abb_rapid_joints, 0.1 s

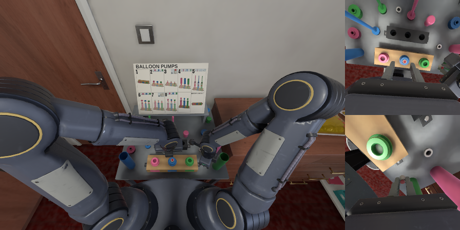R joints -11 31 0 140 -56 34 5, 263 -188 64, -8 -15 -99, 87 -50 0, 16. L joints -48 23 0 128 -30 42 75, 285 13 175, 15 -1 -99, 5 -100 2, 42. Torso joints 516. Base. Camera 48 -1 744, 63 0 -78, 0 -100 0
T_ROB_R: MoveAbsJ [-10.8,30.9,0.4,139.8,-55.7,33.6,5.4], vmax, fine, tool0;
T_ROB_R: g_MoveTo 16.1;
T_ROB_L: MoveAbsJ [-48.0,23.0,0.3,127.7,-30.0,42.2,74.6], vmax, fine, tool0;
T_ROB_L: g_MoveTo 42.1;
Set_torso [515.6];
Set_base [0.0,0.0,0.0];

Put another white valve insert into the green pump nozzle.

T_ROB_R: MoveAbsJ [-13.6,25.9,7.8,136.8,-43.6,42.8,0.9], vmax, fine, tool0;
T_ROB_R: g_MoveTo 0.3;
T_ROB_L: MoveAbsJ [-40.7,17.4,-0.3,122.8,-24.1,50.0,65.3], vmax, fine, tool0;
Set_base [0.2,0.0,0.0];
